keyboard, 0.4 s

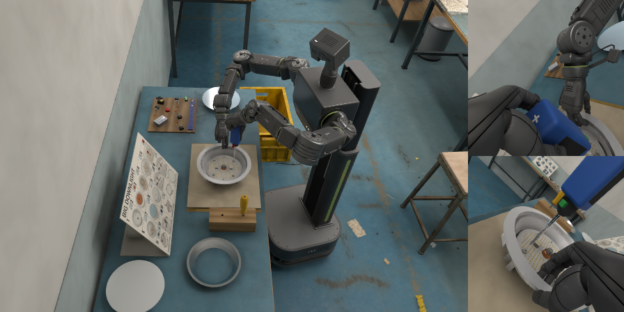R 22 1336 1298, 0 99 -15, 2 -15 -99, 14, tips 13 28 104, 20 54 106, 6 55 105, -9 36 47, -18 35 43. L 67 1169 1227, 1 100 3, 88 0 -48, 36, tips 14 -14 104, 20 -62 105, 6 -62 105, -9 -36 47, -18 -35 42. Base. Camera 1410, 4 74 68, 100 -5 0

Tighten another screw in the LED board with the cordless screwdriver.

R> x14 L> a2 f8 w2 x15
